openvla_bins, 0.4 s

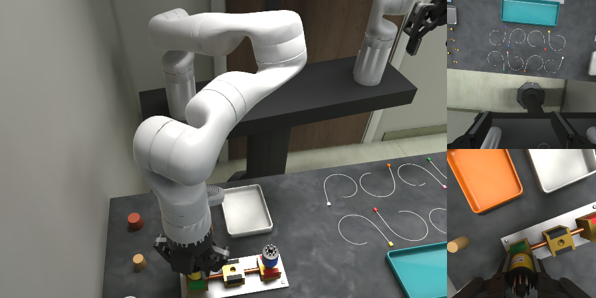R -53 219 661, 2 70 71, 98 14 -17, 30. L 423 -210 720, 2 71 71, -97 19 -16, 85. Camera 691, -2 -71 -71

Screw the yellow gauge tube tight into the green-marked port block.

127 128 128 128 129 129 130 128 128 128 128 128 128 255
